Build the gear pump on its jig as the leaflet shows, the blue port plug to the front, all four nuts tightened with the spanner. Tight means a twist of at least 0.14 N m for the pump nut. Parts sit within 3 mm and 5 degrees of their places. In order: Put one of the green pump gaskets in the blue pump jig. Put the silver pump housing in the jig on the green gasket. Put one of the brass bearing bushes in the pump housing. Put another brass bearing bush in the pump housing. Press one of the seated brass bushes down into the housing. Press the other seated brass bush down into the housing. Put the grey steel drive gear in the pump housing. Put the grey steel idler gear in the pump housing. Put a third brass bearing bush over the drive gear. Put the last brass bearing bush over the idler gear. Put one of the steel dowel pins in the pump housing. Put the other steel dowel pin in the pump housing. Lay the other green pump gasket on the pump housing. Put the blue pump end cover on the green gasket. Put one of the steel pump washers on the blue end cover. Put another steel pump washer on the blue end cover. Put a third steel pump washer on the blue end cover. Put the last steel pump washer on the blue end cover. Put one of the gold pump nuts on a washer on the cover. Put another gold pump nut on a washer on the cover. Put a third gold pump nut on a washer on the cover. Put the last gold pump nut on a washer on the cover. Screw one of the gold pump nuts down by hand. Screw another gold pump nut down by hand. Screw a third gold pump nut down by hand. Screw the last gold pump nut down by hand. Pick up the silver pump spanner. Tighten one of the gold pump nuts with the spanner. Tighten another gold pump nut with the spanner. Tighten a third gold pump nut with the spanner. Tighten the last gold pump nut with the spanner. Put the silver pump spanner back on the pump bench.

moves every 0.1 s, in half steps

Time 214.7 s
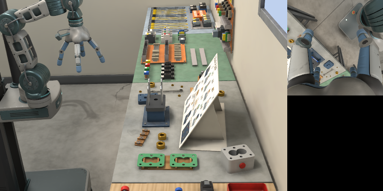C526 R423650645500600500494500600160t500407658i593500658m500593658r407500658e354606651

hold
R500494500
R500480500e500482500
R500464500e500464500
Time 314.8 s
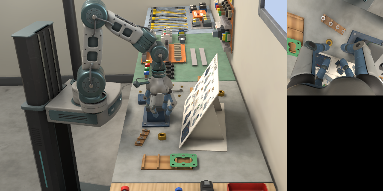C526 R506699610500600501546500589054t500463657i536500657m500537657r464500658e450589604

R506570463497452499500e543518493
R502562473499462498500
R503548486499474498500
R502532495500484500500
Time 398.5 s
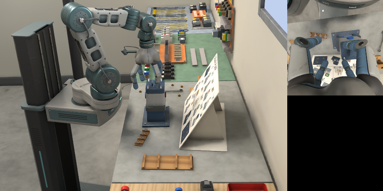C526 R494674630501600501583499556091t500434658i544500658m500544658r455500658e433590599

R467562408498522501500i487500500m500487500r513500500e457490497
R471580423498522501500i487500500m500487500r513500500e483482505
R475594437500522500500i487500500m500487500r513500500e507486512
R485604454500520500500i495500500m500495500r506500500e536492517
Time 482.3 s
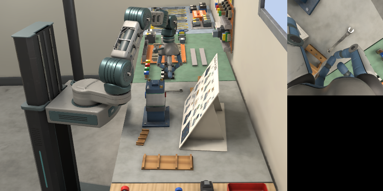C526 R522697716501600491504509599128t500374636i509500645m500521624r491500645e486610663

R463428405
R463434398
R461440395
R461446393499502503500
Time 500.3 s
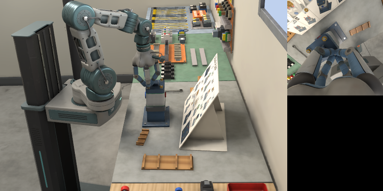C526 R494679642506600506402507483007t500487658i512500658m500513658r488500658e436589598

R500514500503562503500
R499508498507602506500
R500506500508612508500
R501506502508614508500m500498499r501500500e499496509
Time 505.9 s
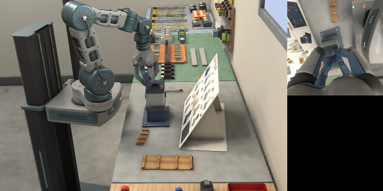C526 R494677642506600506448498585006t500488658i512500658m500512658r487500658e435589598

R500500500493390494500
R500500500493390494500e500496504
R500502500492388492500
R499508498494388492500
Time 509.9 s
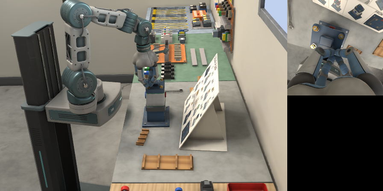C526 R494678642506600506457508410004t500488658i511500657m500511658r489500658e432588603

R497494499492382492500t500500499i499500500m500500499r500500499
R500500500492382492500i499500500
R503500501492382492500i499500500m500499500
R500500500492382492500t500501500m500499500r501500500
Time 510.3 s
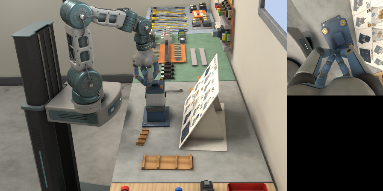C526 R494677642506600506542503410006t500487658i512500658m500513658r488500657e433588601

R500500500492382492500
R500500500492382492500i499500500r501500500e501500502
R500500500492382492500
R498500501492382492500
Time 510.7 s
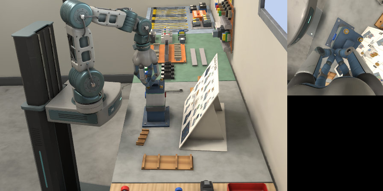C526 R494677642506600507597495475006t500487658i512500658m500513658r488500658e433588601

R502500499491382493500
R502500499491382493500
R500500500493382494500
R500500500493382494500
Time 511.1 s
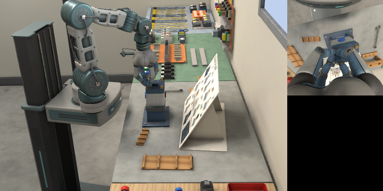C526 R494677642506600506581491558006t500487658i512500658m500513658r488500658e434588599

R500500500492382492500
R498500501492382492500
R500500500492382492500
R500500500492382492500
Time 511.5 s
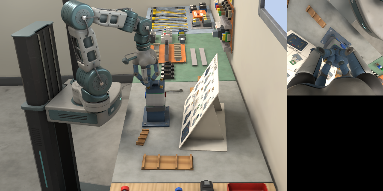C526 R494677642506600506506493600006t500487658i512500658m500513658r488500658e435588599

R500500500492382492500
R500500500492382492500
R500502500492382492500
R500510500492382492500
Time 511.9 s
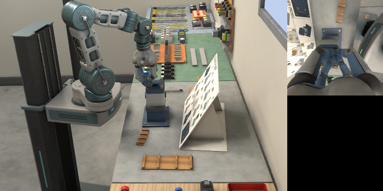C526 R494677642506600506427500568006t500487658i512500658m500513658r488500658e435589598

R500516500494396492500
R500518500499478498500
R500512500504568505500e504494509
R500508500505610507500i499500499e501494508
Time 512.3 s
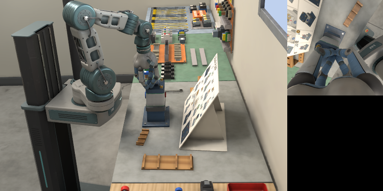C526 R494680642506600506416501554006t500488658i512500658m500513658r488500658e436588599

R498506501507618506500e501496506
R501504502508620508500m500498499
R501504502508620508500
R501504502508620508500t500502499
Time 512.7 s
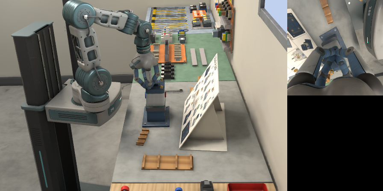C526 R494680642506600506487495599006t500488658i512500658m500513658r488500658e436588600

R501504502508620508500m500498499
R501504502508620508500r502500499
R501504502509620507500t500502499i498500499
R501504502509620507500m500497499
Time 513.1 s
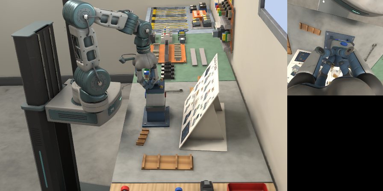C526 R494680642506600506568491573006t500488658i512500658m500512658r488500658e435588600

R501504502508620508500
R501504502508620508500t500502499r502500499
R500504500508620508500m500497498e493500509
R500504500509618507500
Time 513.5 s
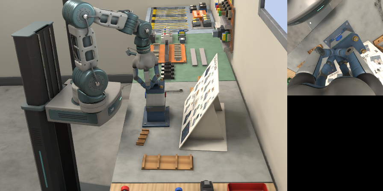C526 R494680642506600506600494493005t500488658i512500658m500512658r488500658e435588601

R501504502509618507500r503500498
R501504502508620508500t500502499
R501502502508620508500i497500499
R501502502508620508500m500497499
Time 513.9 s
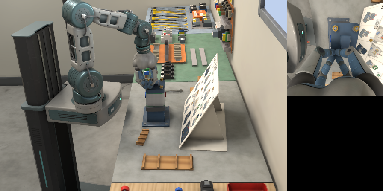C526 R494680642506600506559501419005t500488657i512500658m500512657r488500657e434588602

R500504500508620508500t500502499r504500499
R500504500508620508500m500496499
R500502500508620508500e491502510
R500504500508620508500
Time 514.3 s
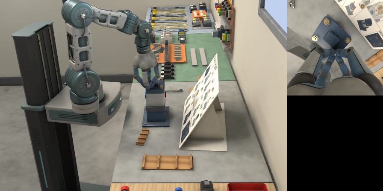C526 R494680642506600506475507403004t500488657i512500658m500512658r488500657e433588603

R499504503507612506500
R501504502504572505500
hold
hold
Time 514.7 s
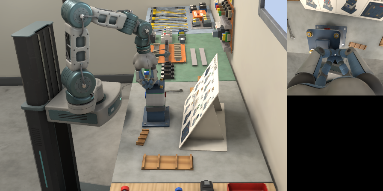C526 R494680642506600506429508430004t500488657i512500658m500511658r488500658e433588604

hold
R501490502498452496500m500497498
R501478502495404493500
R500480500494384492500t500501500r502500499
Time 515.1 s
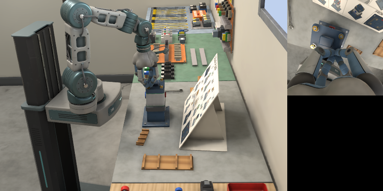C526 R494678642506600506457508410004t500489657i512500658m500511657r489500657e432588603

R500492500492382492500t500500501i499500500m500499500r501500500
R504498500493382494500m500499500r500500499
R509498501493382494500i499500500m500499500r501500500
R511498500493382494500t500501499i499500499m500499499r501500499
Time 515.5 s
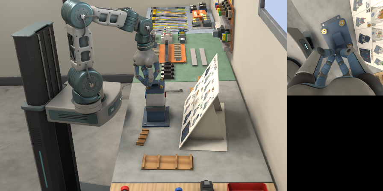C526 R495677642505600506542504409005t500488658i513500658m500512658r487500658e434588602

R511498500494382496500r501500500
R514498498494382496500
R516498497496382495500m500499500
R519498498497382497500
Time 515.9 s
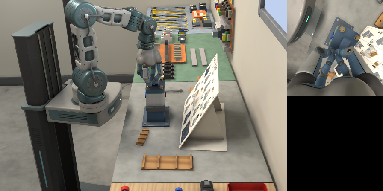C526 R498676641503600507597499475005t500488658i513500658m500512658r487500658e437588602

R520498500497382497500
R522500499498382496500
R522500499500382496500
R519500498500382496500
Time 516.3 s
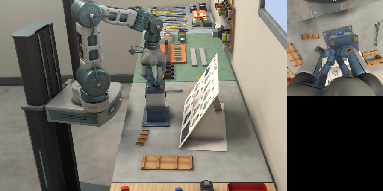C526 R502676641500600507581496558005t500488658i513500658m500512658r487500658e443588604

R520502500500382496500
R519502498502382495500
R517502499502382495500
R514502498502382495500
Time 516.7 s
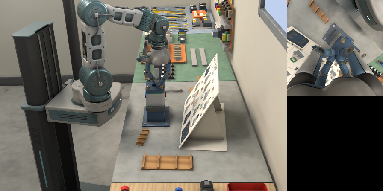C526 R506677641497600507507493600005t500488658i513500658m500512658r487500658e447588606

R513502501504380494500
R512502502506380493500
R508502499506382493500
R504502498506384493500
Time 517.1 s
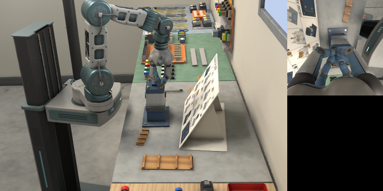C526 R509677641495600507428491568005t500488658i513500658m500512658r487500658e451588607

R502502499505382491500
R500506500505382491500
R500512500505398491500
R500516500501478497500
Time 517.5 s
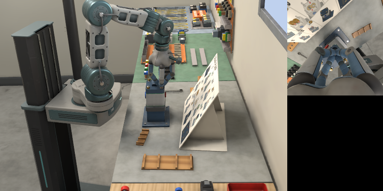C526 R509678641495600507400495492005t500488658i513500658m500512658r487500658e451588608

R500514500497564503500
R500508500495608509500
R498506501495618509500
R498506501493618509500m500499499
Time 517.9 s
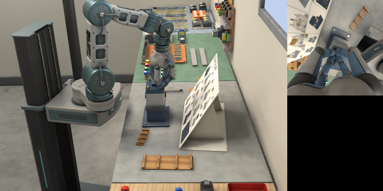C526 R509680641495600507415492552006t500488658i513500658m500512658r487500658e452588608

R498506501493616509500i498500500
R498506501495616509500m500498499r501500499
R498506501495618509500e501506497
R498506501495618509500i497500499r502500499
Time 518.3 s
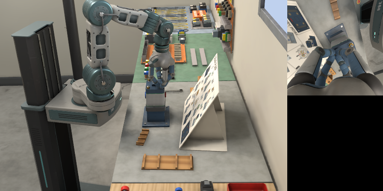C526 R509680641495600507485493599006t500488658i513500658m500512658r487500658e452588608

R498506501495618509500
R499506503495618509500t500502499
R499504503495618509500i497500498r503500499
R499506503495616509500m500497499
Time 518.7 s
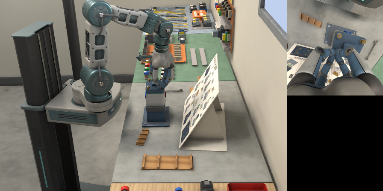C526 R509680641496600507565498576006t500488658i512500658m500512658r487500658e451588608

R501506502495616509500t500503499
R500506500495618509500r504500498
R498506501495618509500
R499506503495618509500
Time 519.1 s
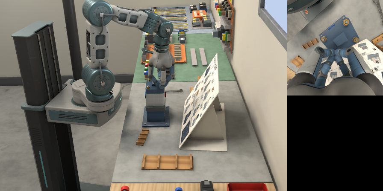C526 R509680641496600507600504500005t500488658i512500657m500512658r487500658e452588608

R499506503495618509500r505500498
R498506501495616509500
R498506501495616509500
R499506503495618509500m500497498
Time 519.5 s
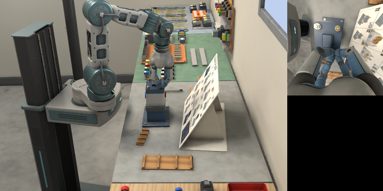C526 R509680641495600507565508425005t500488658i512500657m500512658r487500658e452588608

R499506503495618509500
R499506503495618509500m500496498r505500497
R498506501495618509500i497500499m500496499e503504497
R498506501495616509500r505500498
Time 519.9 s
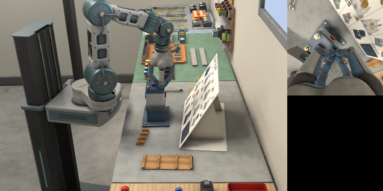C526 R509680641495600507484506401005t500489657i512500657m500513657r489500657e452588608

R498506501495608509500m500495499
R501506502496570506500
Ri496500498
R498506501500506500500
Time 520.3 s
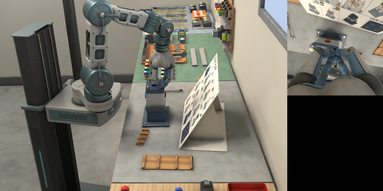C526 R509680641495600507438502422004t500489657i512500658m500512658r490500657e452588608

Rt500501500m500496498
Rt500500499r502500499
R499504503500492500500t500499500
R499492503503452497500i496500499m500497498r501500499
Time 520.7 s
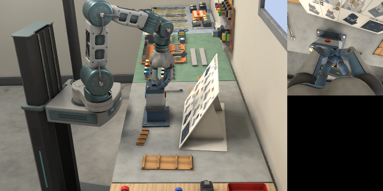C526 R509680641495600506439502421004t500488657i512500657m500511658r490500657e452588608

R499482503506408493500
R500484500506386493500t500501500i497500499m500499499r499500500
R499494498506382493500i499500500m500501500r498500501
R500500500506382493500i500500499m500501500
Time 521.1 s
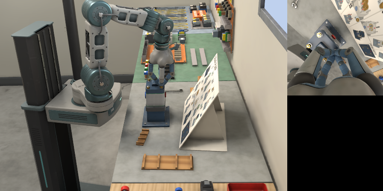C526 R509677641495600507511507401006t500487658i512500658m500512658r488500657e451588607

R500500500505382491500
R500500500507382491500
R500500500508382492500i499500500
R500500500506382493500
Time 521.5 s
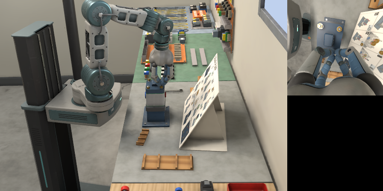C526 R509677641495600507583508445007t500487658i513500658m500513658r487500658e451588607

R500500500505382491500r501500500
R500500500505382491500
R500500500505384491500
R500500500506384493500
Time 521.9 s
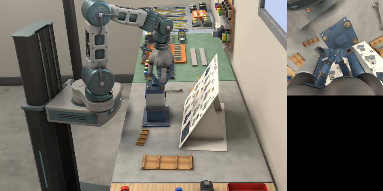C526 R509677641495600507596503529007t500487658i512500658m500513658r488500658e451588607

R500500500506382493500m500499500
R500500500505382491500
R500500500505382491500
R500500500505382491500
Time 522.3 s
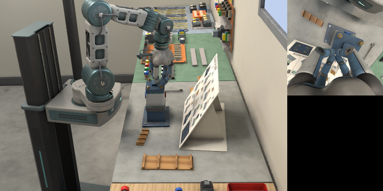C526 R509677641495600507539496592007t500487658i513500658m500513658r488500658e451588607

R500500500506382493500
R500500500506382493500
R500500500505382491500
R500500500507382491500
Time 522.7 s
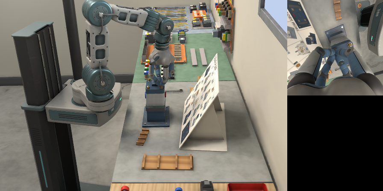C526 R509677641495600507454492589007t500487658i513500658m500513658r488500658e451588607

R500500500507382491500
R500500500505384491500
R500502500505382491500
R500508500506382493500
